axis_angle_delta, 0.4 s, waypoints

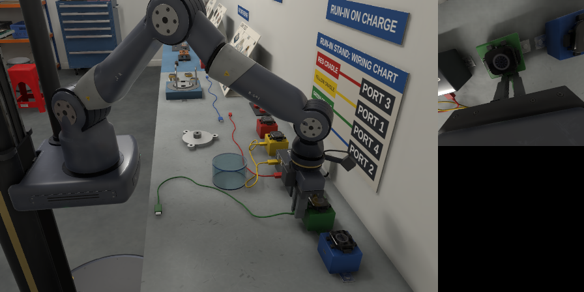R 560 -270 888, -2 1 -100, 0 -100 -1, 12. Base. Camera 306 -850 1379, 11 87 -47, 99 -12 0

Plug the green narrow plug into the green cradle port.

position: -0.2 -0.1 -0.1; rotation: -0.13 -0.99 0.01 1.3; gripper: 0.0
base: 0.1 0.0 0.1
